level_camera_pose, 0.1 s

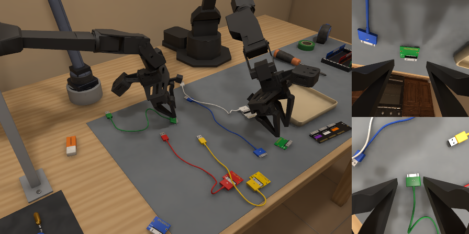R -14 462 635, 33 94 4, 3 3 -100, 39. L 252 452 547, 38 87 -32, 64 0 77, 48. Camera 498, 0 61 79, 100 1 0
R496615409533594504503503400039 L563613387538587468564500577048

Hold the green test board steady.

L564615386538587467566499575048
